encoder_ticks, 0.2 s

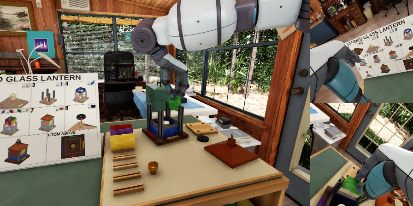R joints -18 138 55 88 86 -111 133, 791 -405 176, 0 -7 -100, -16 -98 7, 0, tips 21 48 153, 33 65 155, 8 67 154. L joints 143 45 -69 104 78 -99 55, 739 171 348, 0 0 -100, -100 0 0, 119, tips 22 14 152, 30 -130 154, 6 -130 154. Torso joints 285. Base. Camera 319 20 311, 79 -55 -26, -57 -82 0
1838,3622,2670,3053,3031,789,3556,0,21,48,153,33,65,155,8,67,154,3672,2564,1265,3228,2933,916,2671,119,22,14,152,30,-130,154,6,-130,154,285,0,0,2048

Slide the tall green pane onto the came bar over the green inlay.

1826,3619,2664,3064,3027,804,3573,0,23,64,147,32,58,151,8,59,150,3672,2564,1265,3228,2933,916,2671,119,22,14,152,30,-130,154,6,-130,154,285,0,0,2048
